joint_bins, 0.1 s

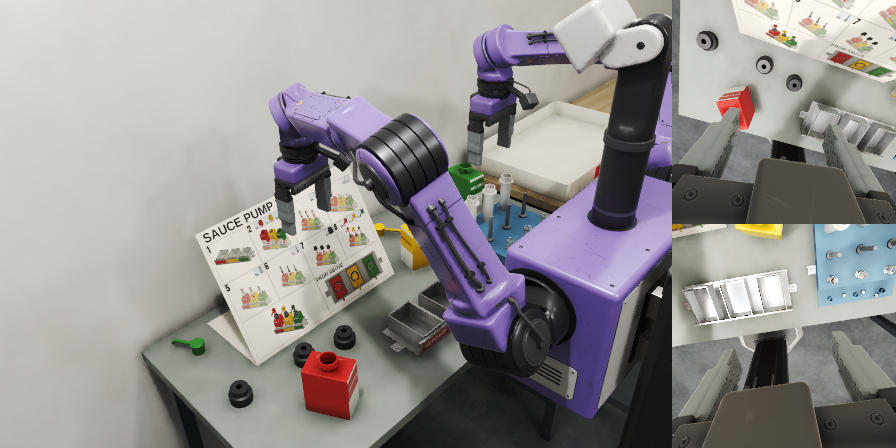R joints 152 48 61 113 -8 -117 95, 384 -180 346, 0 0 -100, 0 -100 0, 94. L joints 159 15 19 88 7 -92 52, 516 213 322, 0 0 -100, 11 -99 0, 87. Torso joints 716. Base. Camera -245 817 925, 63 -56 -54, -69 -72 -7

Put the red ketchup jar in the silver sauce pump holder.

128 128 128 128 128 128 128 255 134 133 122 145 119 142 132 225 128 128 128 128
